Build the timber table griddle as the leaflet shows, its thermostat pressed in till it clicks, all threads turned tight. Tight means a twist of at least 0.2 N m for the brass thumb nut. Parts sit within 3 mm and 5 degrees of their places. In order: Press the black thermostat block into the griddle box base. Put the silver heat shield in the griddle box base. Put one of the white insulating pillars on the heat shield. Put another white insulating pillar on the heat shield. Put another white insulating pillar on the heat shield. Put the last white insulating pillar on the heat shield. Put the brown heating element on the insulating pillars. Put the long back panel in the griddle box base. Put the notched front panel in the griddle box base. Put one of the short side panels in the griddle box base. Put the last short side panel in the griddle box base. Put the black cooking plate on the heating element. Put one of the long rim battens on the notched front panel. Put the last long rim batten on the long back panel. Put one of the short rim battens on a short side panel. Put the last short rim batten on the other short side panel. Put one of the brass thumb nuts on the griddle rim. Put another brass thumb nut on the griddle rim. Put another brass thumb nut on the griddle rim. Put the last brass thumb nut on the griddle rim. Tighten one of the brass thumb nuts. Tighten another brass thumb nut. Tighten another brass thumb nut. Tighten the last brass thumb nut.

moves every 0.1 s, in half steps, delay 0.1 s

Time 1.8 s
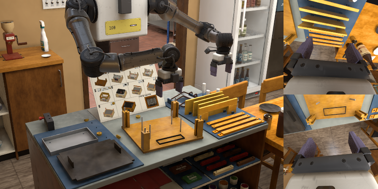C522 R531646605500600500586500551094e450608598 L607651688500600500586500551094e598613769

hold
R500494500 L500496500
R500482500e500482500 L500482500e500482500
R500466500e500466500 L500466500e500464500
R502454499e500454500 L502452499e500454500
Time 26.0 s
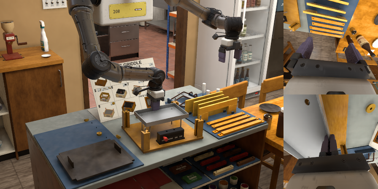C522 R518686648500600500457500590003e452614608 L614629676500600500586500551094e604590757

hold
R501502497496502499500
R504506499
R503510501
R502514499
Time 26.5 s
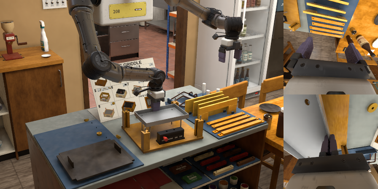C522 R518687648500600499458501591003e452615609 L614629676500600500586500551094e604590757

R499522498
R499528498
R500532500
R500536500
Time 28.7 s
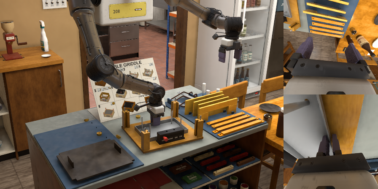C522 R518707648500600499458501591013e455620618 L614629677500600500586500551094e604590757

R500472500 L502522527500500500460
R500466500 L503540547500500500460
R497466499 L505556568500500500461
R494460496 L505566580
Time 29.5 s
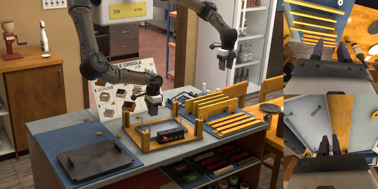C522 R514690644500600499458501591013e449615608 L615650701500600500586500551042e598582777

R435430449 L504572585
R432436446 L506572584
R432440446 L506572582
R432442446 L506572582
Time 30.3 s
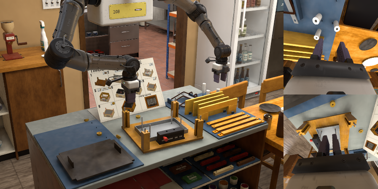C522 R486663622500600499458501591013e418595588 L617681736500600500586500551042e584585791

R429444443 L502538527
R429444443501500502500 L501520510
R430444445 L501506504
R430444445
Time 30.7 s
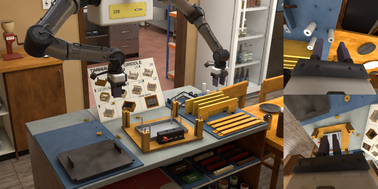C522 R469649609500600499458501591013e395578585 L618688742500600500586500551042e581589791

R429446443
R429448443
R430448445
R432452446
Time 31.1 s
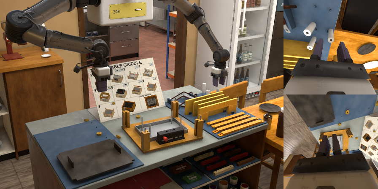C522 R456639598500600499458501591013e381569588 L618688742500600500586500551042e581588791

R438462451
R455478464
R474492477
R488500489
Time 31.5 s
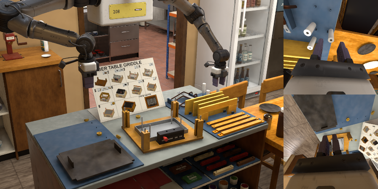C522 R444632589500600499458500591013e368559595 L618688742500600500586500551042e581588791

hold
hold
hold
L502512499
L501528497
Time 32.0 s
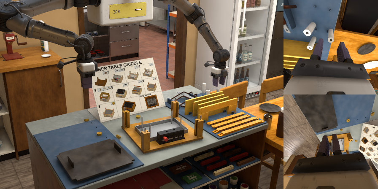C522 R443632588500600499458500591013e367559596 L618688742500600500586500551042e581588791

L499544498
L499552498
L500546500
L500532500
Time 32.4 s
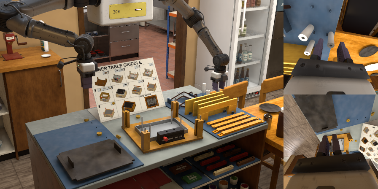C522 R443632588500600499458500591013e367559596 L618696741500600500586500551042e579595787

L500514500
L500504500
hold
L503500501500500500460
L500500500500500500460
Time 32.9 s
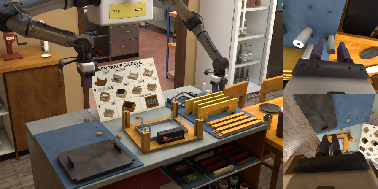C522 R443632588500600499458500591013e367559596 L618701741500600500586500551042e578598785

L500500500500500500460
L500500500
L500500500500500500461
hold
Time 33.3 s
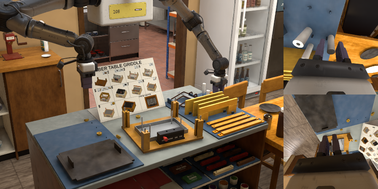C522 R443632588500600499458500591013e367559596 L618701741500600500586500551030e578598785

hold
hold
hold
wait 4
L501486502
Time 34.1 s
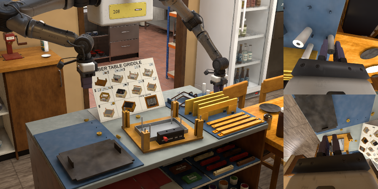C522 R443632588500600499458500591013e367559596 L618701741500600500586500551019e578598785

L501472502
L500466500
L496464495
L484450484
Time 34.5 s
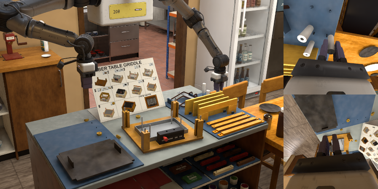C522 R443632588500600499458500591013e367559596 L618695741500600500586500551019e579595788

L471434474
L452434457
L437442442
L427452431
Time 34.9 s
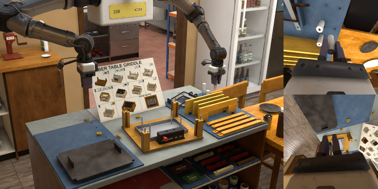C522 R443632588500600499458500591013e367559596 L610682734500600500586500551019e581587792

L422460428
L420470427
L420476427
L420478427
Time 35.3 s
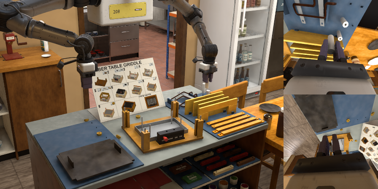C522 R443632588500600499458500591013e367559596 L594674719500600500586500551019e579590791

L419480425
L419482425
L419484425
L419484425e463574445
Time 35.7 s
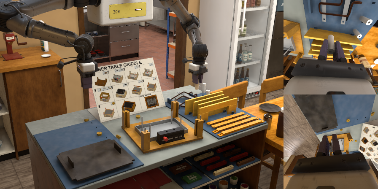C522 R443632588499600499458500591013e367559596 L577670703500600500586500551019e575603784

L419482425
L419482425
L420482427
L419482425
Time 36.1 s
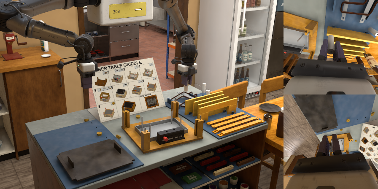C522 R443632588499600499458500591013e367559596 L560666688500600500586500551019e567618771

L419484425
L419484425
L419482425
L419482425
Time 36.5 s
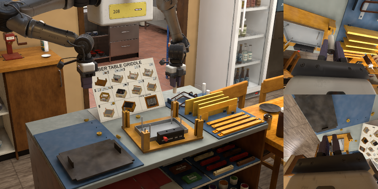C522 R443632588499600499458500591013e367559596 L543663672500600500586500551019e558630753

L419484425
L418486428
L417490426
L417498426
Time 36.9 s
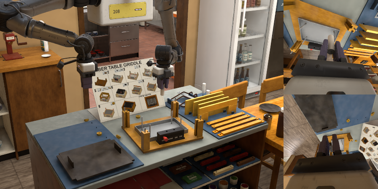C522 R443632588499600499458500591013e367559596 L525660656500600500586500551019e546637734

L419506425
L425522430
L432536438
L447554454
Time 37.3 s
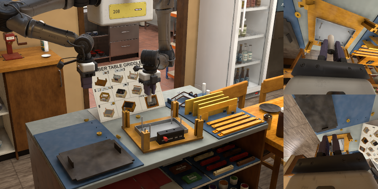C522 R443632588499600499458500591013e367559596 L509663640500600500586500551019e534638717

L462564468
L482558483
L494544494
L500524500
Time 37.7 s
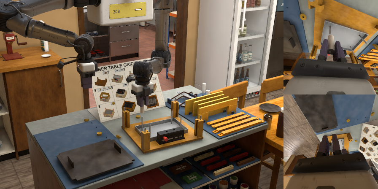C522 R443632588499600499458500591013e367559596 L502674634500600500586500551019e528638711

hold
hold
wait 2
L499506498
L499512496
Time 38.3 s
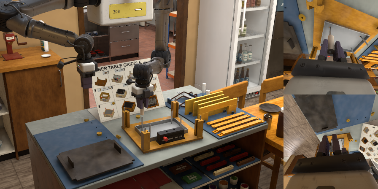C522 R443632588500600499458500591013e367559596 L502676634500600500586500551019e528638712

L499514498
L500514500
L500514500
L500516500
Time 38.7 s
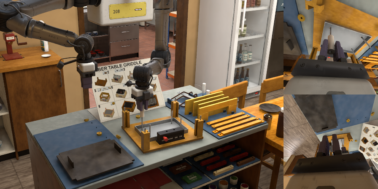C522 R443632588500600499458500591013e367559596 L502679634500600500586500551019e527638711

L500524500
L500532500e506500498
L500534500
L502534499
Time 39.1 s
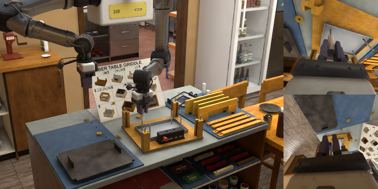C522 R443632588500600499458500591013e367559596 L502684634500600500586500551019e528638711

L500536500
L500538500
L500536500
L500534500
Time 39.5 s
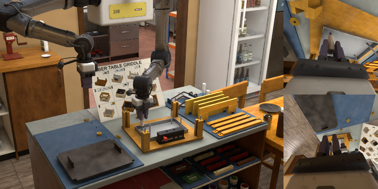C522 R443632588500600499458500591013e367559596 L502692634500600500586500551019e528638711

L500528500
L500518500
L500508500
hold
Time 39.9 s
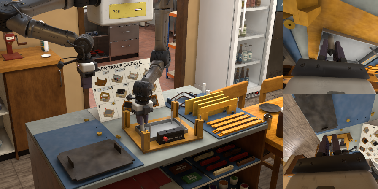C522 R443632588500600499458500591013e367559596 L502698634500600500586500551019e527638710

hold
L500500500
hold
hold
hold
L500500500500500500510
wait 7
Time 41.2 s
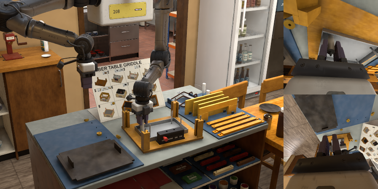C522 R443632588500600499458500591013e367559596 L502698634500600500586500551025e527638710

hold
hold
L500494500
L500480500
L502468499
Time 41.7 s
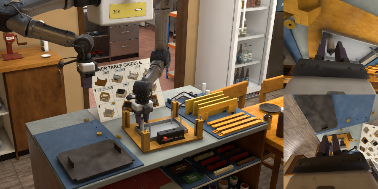C522 R443632588500600499458500591013e367559596 L502697634500600500586500551029e527638710

L502466499
L503462501
L507454508
L521446519
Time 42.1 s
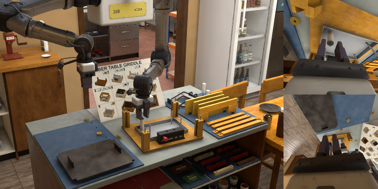C522 R443632588500600499458500591013e367559596 L502689634500600500586500551029e528638712

L540446533
L560452548502500499513
L576464560
L583476568
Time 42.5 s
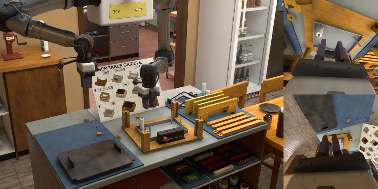C522 R443632588500600499458500591013e367559596 L512678642500600500586500551030e533639719

L586488571e566492575
L586496571
L588500570
L586502571
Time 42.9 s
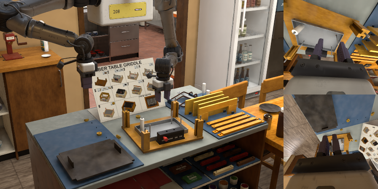C522 R443632588500600499458500591013e367559596 L530675657500600500586500551042e546637734

L586504571
L588504570
L587506569
L585506569
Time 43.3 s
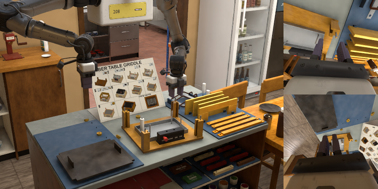C522 R443632588500600499458500591013e367559596 L548676672500600500586500551042e558631751

L585504569
L586504571
L586506571
L585506569
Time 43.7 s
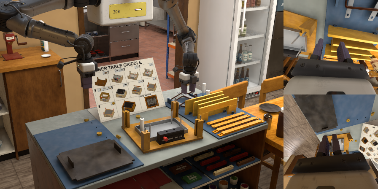C522 R443632588500600499458500591013e367559596 L566677687500600500586500551042e568620766

L585504569
L586506571
L586508571
L585510569
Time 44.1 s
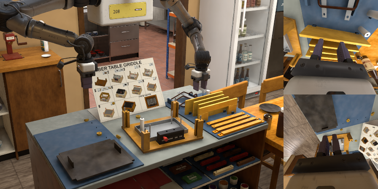C522 R443632588500600499458500591013e367559596 L584678702500600500586500551042e577607777

L585514569
L582520566
L577528561
L561532552
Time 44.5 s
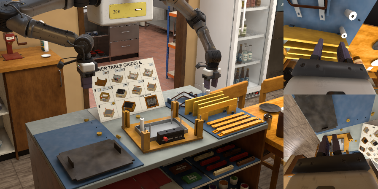C522 R443632588500600499458500591013e367559596 L602682716500600500586500551042e584595783

L538532532
L518526515
L506516504
hold
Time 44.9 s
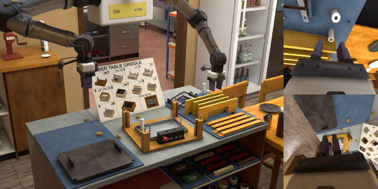C522 R443632588500600499458500591013e367559596 L609688722500600500586500551042e585594783

L500500500
hold
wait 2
L500512500
L499528498
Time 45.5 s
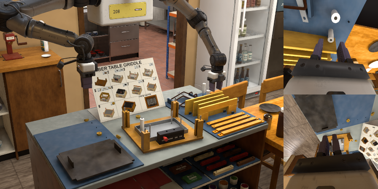C522 R443632588500600499458500591013e367559596 L609688722500600500586500551042e584594783

L499544498
L499552498499500498500
L500544500
L498530501
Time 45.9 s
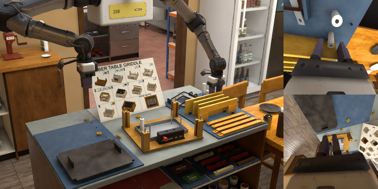C522 R443632588500600499458500591013e367559596 L609697722500600500586500551042e582600780

L500514500
hold
hold
L501500502500500500460
